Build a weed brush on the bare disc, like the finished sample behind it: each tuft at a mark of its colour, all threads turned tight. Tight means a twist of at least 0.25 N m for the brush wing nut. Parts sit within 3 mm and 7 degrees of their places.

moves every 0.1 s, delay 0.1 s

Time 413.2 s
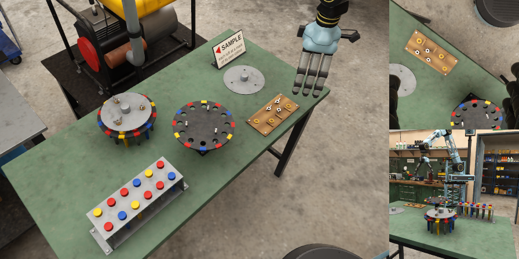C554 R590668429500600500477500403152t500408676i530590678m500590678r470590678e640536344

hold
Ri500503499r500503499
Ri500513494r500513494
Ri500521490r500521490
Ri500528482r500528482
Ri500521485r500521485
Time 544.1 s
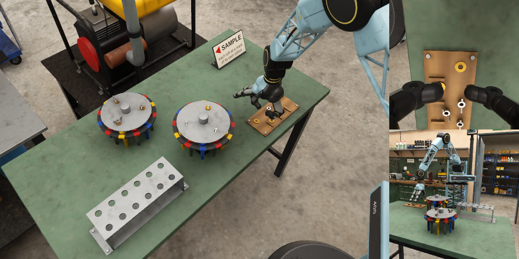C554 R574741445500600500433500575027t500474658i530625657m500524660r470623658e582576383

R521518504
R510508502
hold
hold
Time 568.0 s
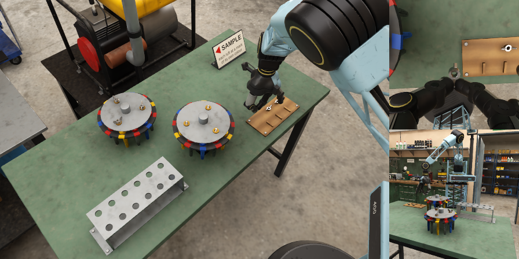C554 R557716432500600500576500565000t500488676i530597676m500510678r470596676e555568347

R478485483499480500500
R478486483499480500500
R478486484501480499500
R478486483502480499500
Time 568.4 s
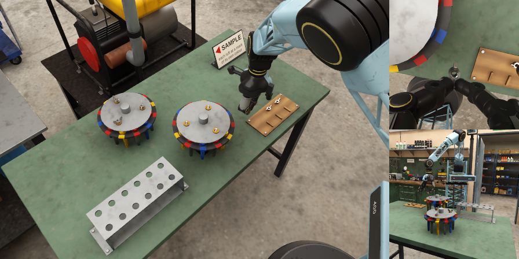C554 R548711425500600501555499584000t500488676i530597676m500510678r470596676e557563340

R478486482502480499500
R478487483501481499500
R478488484501480499500
R478491484502480500500e502492484
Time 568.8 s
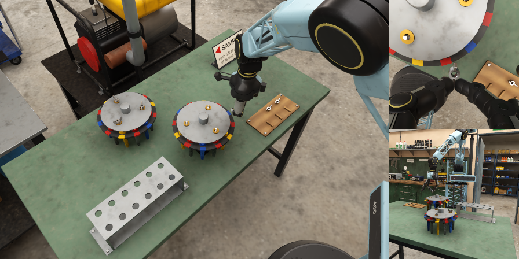C554 R539705419501600503529497596000t500488676i530597676m500510678r470596676e558558333

R478494483502480500500
R476498481502481500500
R474503480502482500500
R476507482502486500500
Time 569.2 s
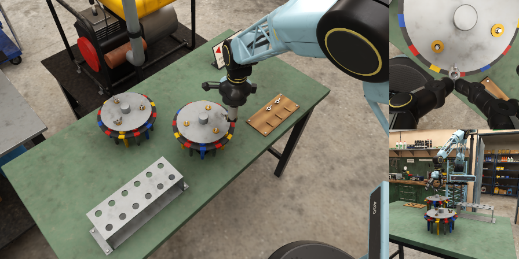C554 R529704411500600506502494600000t500488676i530597676m500510678r470596676e558556328

R480509485502492500500
R487508491
R495505495
R499501499
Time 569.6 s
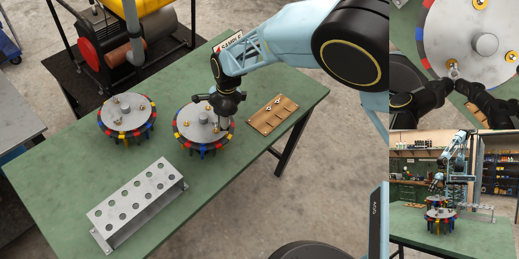C554 R523707407500600508495492600000t500488676i530597676m500510678r470596676e556557325

hold
hold
R500505500
R500509500
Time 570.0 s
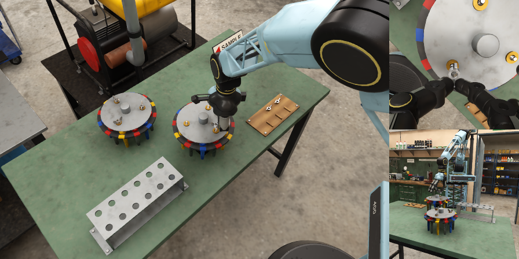C554 R523708407500600508495492600000t500488676i530597676m500510678r470596676e556557325

R500510500
R500508500
R501506500
R501505500
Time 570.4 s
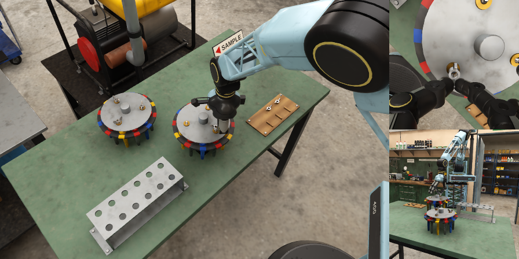C554 R523711407500600508495492600000t500488676i530597676m500510678r470596676e555559327

R500504500
R500503500500501500500
R499501499500508500500
R499500498500516500500
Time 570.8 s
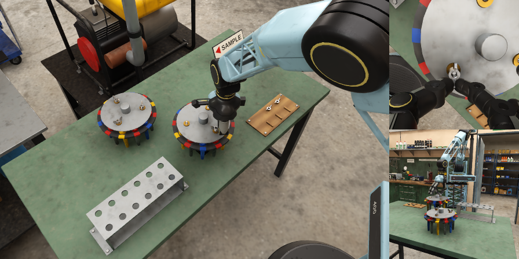C554 R523712407500600508499492600000t500488676i530597676m500510678r470596676e554560327

R499500497500520500500
R498500496500520500500
R498500497500520500500
R498500497500520500500
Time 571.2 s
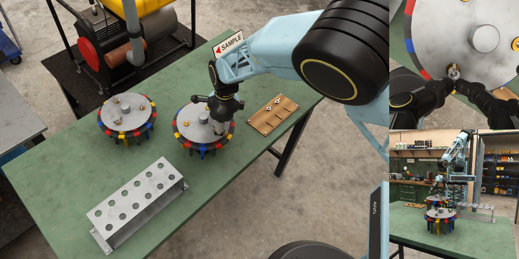C554 R523712406502600508530492595000t500488676i530597676m500510678r470596676e550562322

R498500497500521500500
R498500497500521500500
R497500497500520500500
R497500498500520500500e487512487
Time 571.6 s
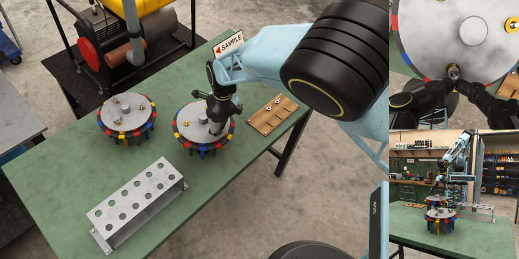C554 R522712405504600507556492582000t500488676i530597676m500510678r470596676e546565318

R497500498500520500500
R497500498500520500500
R497500498500521500500
R497500499500521500500
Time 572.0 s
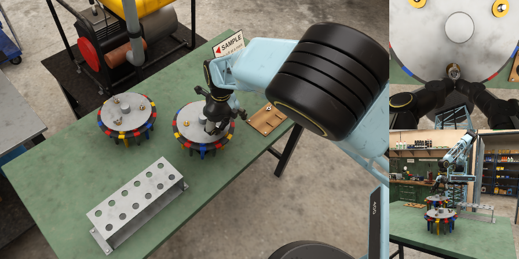C554 R522712404506600505577492563000t500488676i530597676m500510678r470596676e541570314

R496500498500520500500
R497500499500519500500
R497500499500512500500
R498500500500505500500
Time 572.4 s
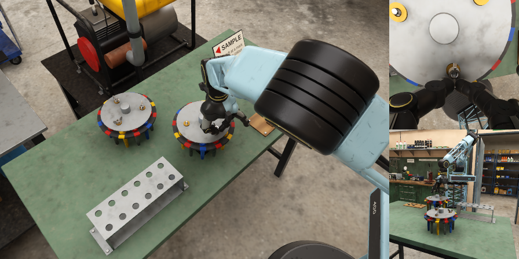C554 R521712404507600504589492545000t500488676i530597676m500510678r470596676e538573311

hold
hold
R500499501t500506498m500488495r500499500
R499497501t500502499m500496498r500499500
R498497502t500499500m500501500r500501500
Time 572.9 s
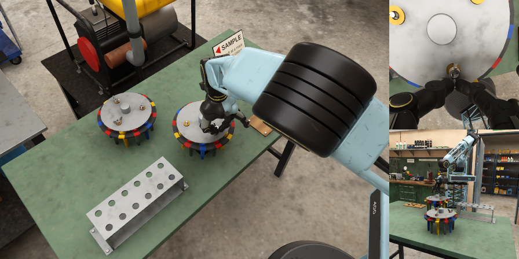C554 R521712404507600504589492545000t500488676i530597676m500511679r470595676e538573311

R497498504r500501500
R494498507t500499500
R493499511t500499500m500500499
R495500521t500496500m500502499
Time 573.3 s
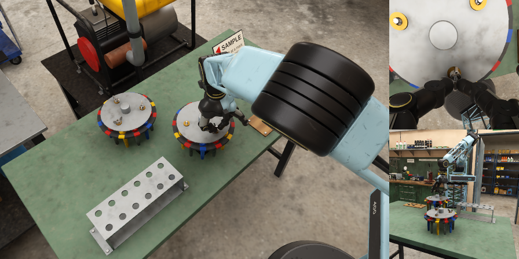C554 R519711407507600504589492545003t500487676i530597676m500513678r470596676e537574313

R501501530500500500500t500493500i500509495m500506499r500509495
R516502530t500489500i500516490m500509500r500516491
R530500521t500487499i500517490m500511500r500517490
R536499503t500485498i500516489m500511500r500515490
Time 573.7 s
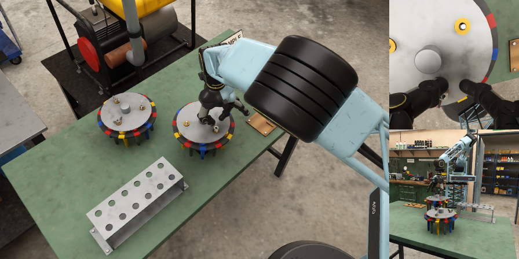C554 R524712416508600504589492545022t500475677i530610668m500521678r470610669e538576321

R532500487t500486498i500514490m500509500r500510492e509485494
R518500473t500490498i500510492r500508493
R504500467t500494499r500508493
R486500471t500497500i500503497
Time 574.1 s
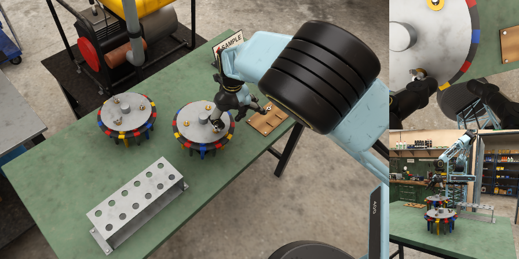C554 R532711407507600504589492544042t500464674i530624658m500530678r470622659e541570317

R473501483t500497501
R467501502t500498501
R472501517t500500502i500503497
R486500529i500505496
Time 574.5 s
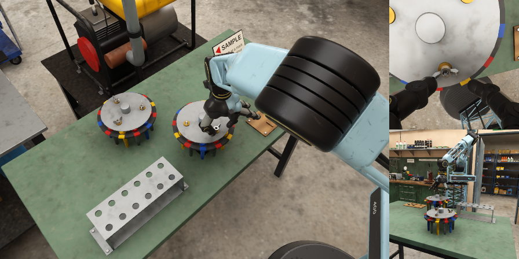C554 R521712407508600504589491545044t500462675i530621660m500530678r470624657e538574314

R501501533t500503501
R518500526t500505501i500503497
R529500513t500505500e506495511
R531499494
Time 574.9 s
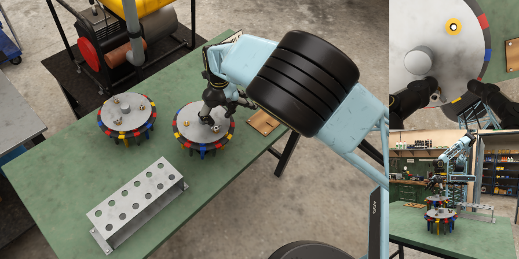C554 R528712417507600504589492545040t500466676i530625657m500530678r470624657e538575322

R524500480
R510500470
R497500468t500502500
R479500475
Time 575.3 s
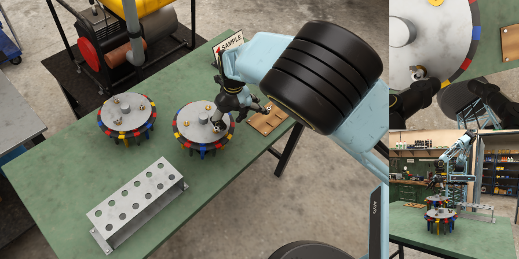C554 R532712407507600504589492544037t500470676i530625657m500530678r470624657e541570316

R468501489t500499500
R468502508t500497500
R476501522
R492500531t500496501
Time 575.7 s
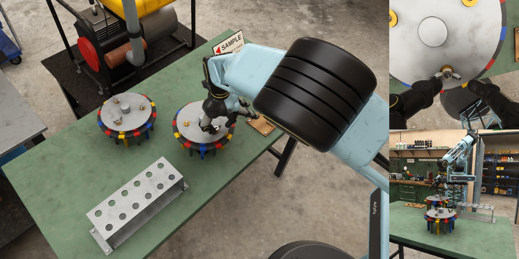C554 R520712410508600504589491545038t500469676i530625657m500530678r470624657e537574315

R507500532
R523500522e504501517
R531500508
R530500489
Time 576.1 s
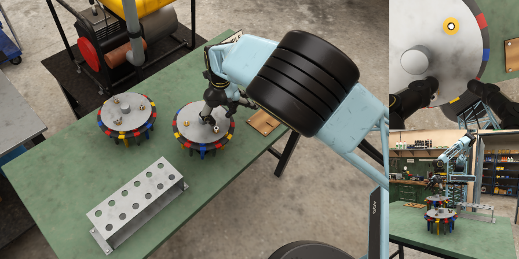C554 R527712417507600504589492545041t500465677i530625657m500530678r470624657e538575322

R522500476t500503499
R506500468
R490500468t500503499
R474500479
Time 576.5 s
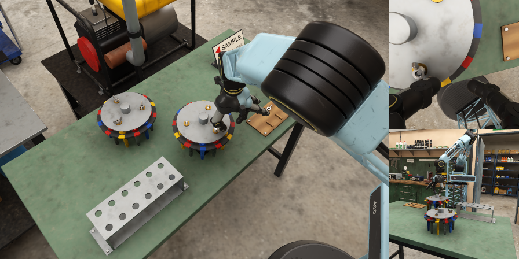C554 R531712406507600504589492544036t500470675i530625657m500530678r470624657e541570315

R467501495
R470501514
R480501526t500497501
R497501532
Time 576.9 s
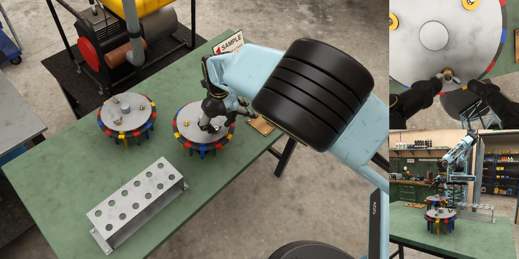C554 R520712409508600504589491545037t500470675i530625657m500530678r470624657e537575316

R513500530t500497501e499506522
R527500517
R532500501t500501500
R527500484
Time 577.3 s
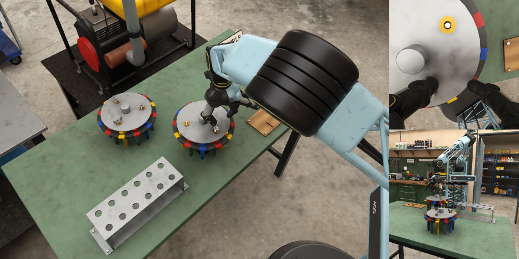C554 R530713416507600504589492545041t500465677i530625657m500530678r470624657e539575322

R517500472t500503499
R499500467t500504499
R484500471
R471500487
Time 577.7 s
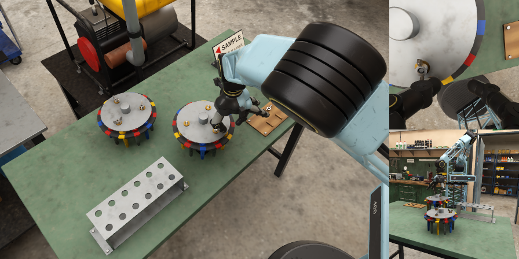C554 R530712406507600504589492544036t500471675i530625657m500530678r470624657e541570315

R468501503
R475501515t500497501
R486501521
R498500522t500496501e495510514
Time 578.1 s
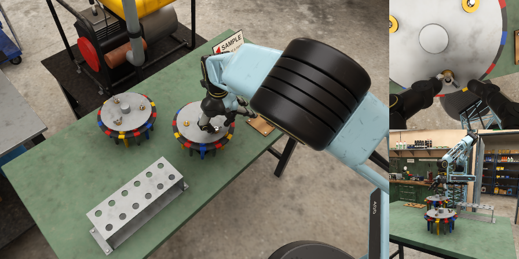C554 R520713410508600504589491545038t500469676i530625657m500530678r470624657e537575316

R505499520
R511500515
R513500511
R514500506t500502499
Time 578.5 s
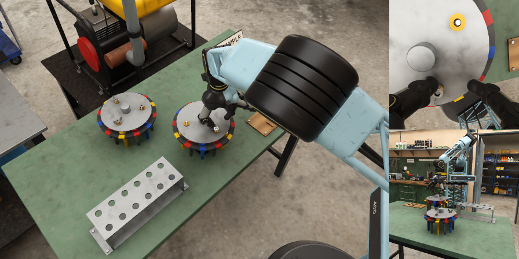C554 R524713415507600504589492545042t500465677i530625657m500530678r470624657e537576320

R512499503t500504499
R508500501
Rt500505499
Rt500506499
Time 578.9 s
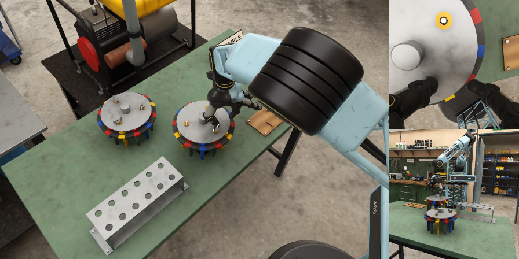C554 R527713416507600504589492545041t500466676i530625657m500530678r470624657e538575321

hold
Rt500505499
Rt500505499
R502500499
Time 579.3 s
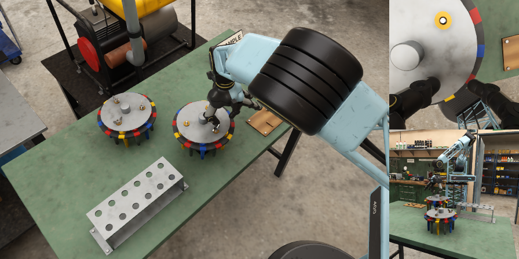C554 R527713416507600504589492544038t500468676i530625657m500530678r470624657e538575321

R508499498
R512499496
R512499492
R508500487
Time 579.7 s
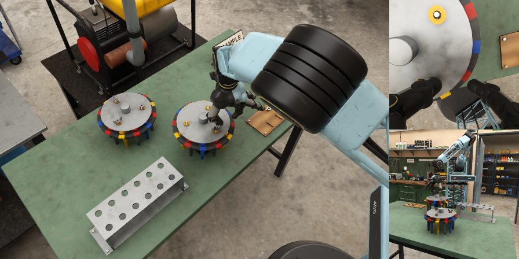C554 R531712414507600504589492544035t500472675i530625657m500530678r470624657e539573321

R505500485t500501500
R502501486t500498500
R499501487t500496501
R497501489t500494501
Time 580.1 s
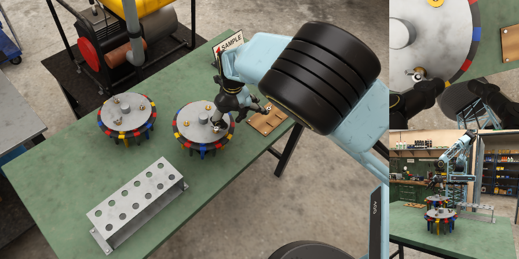C554 R532712410507600504589492544031t500475674i530625657m500530678r470624657e541571318

Rt500492502
R497501496t500490502
R497501498t500489503
Rt500487503
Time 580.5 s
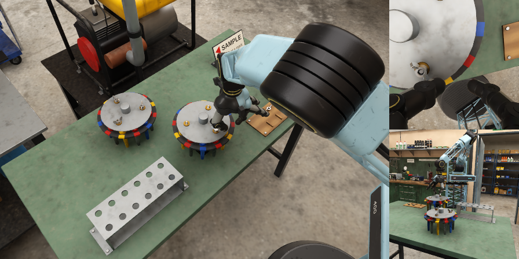C554 R532712409507600504589492544031t500475674i530625657m500530678r470624657e541570317

Rt500486503
Rt500485503
R496501498t500484504
R493501494t500483504
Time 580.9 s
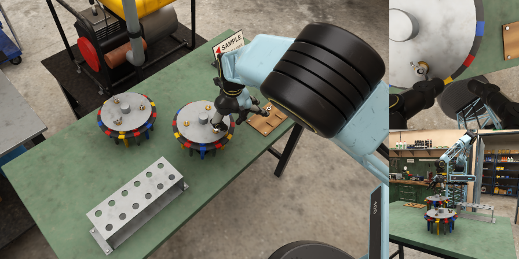C554 R532712409507600504589492544033t500473674i530625657m500530678r470624657e541570317

R490502491t500483504
R486502490t500482503
R485502491t500481503
R487502493
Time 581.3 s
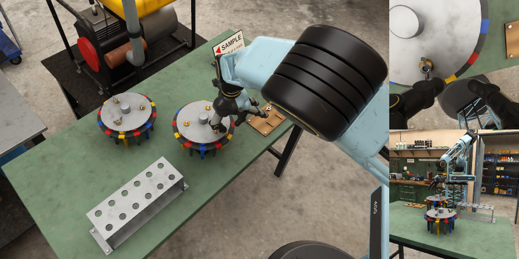C554 R530712406508600504589491544031t500475674i530625657m500530678r470624657e540570315

R489502495t500477504
Rt500475504
Rt500474504
Rt500472504
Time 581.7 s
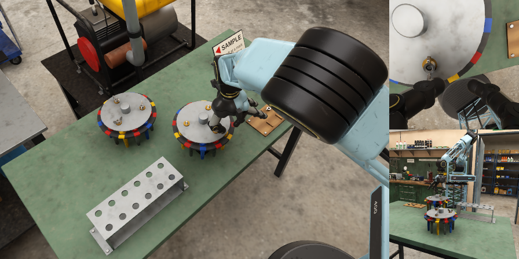C554 R530712406508600504589491544031t500475674i530625657m500530678r470624657e540570314

Rt500471504
Rt500470504
Rt500469504
Rt500468504
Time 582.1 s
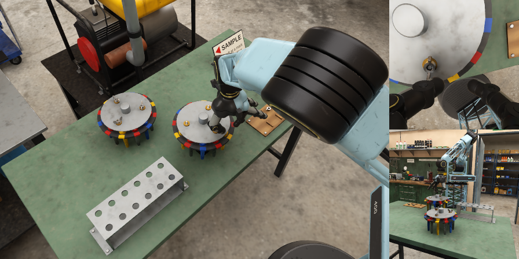C554 R530712406508600504589492544033t500473674i530625657m500530678r470624657e540570314

Rt500468504
Rt500467503
hold
hold
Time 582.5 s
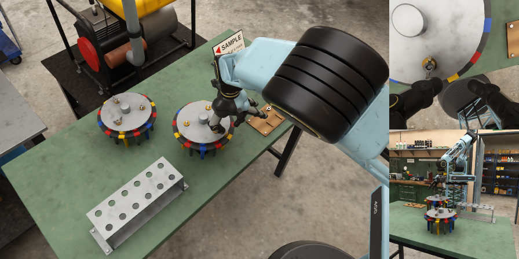C554 R530712406507600504589492544035t500471675i530625657m500530678r470624657e540570315

Rt500468503
hold
R494503500
R501503507t500468502
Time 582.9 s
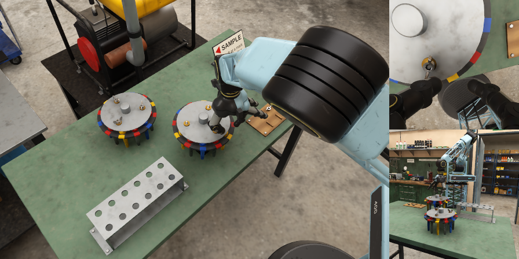C554 R531712406507600504589492544037t500469675i530625657m500530678r470624657e541570315

R506496511500499500500t500495502m500497500
R504484512500498500500t500509500m500493500
R508478517501494500500t500514499m500490500e509491503
R521484524501488500500t500514498m500490500
